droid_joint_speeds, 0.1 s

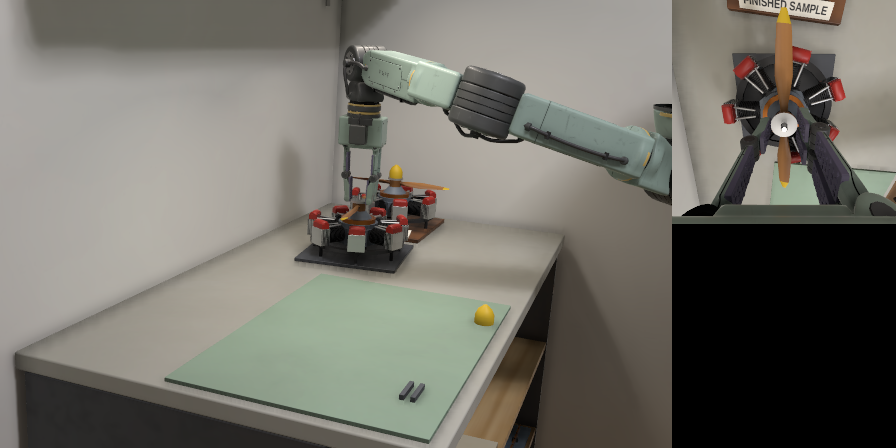R joints -38 106 88 81 74 94 38, 799 -47 127, 0 -1 -100, -99 -12 1, 32. Torso joints 618. Base. Camera 262 1408 442, 36 -90 -24, -92 -38 5

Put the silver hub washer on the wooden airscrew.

[0.00, 0.00, 0.00, 0.00, 0.00, 0.00, 0.00, 0.62, 0.000, 0.000, 0.000, 0.00]
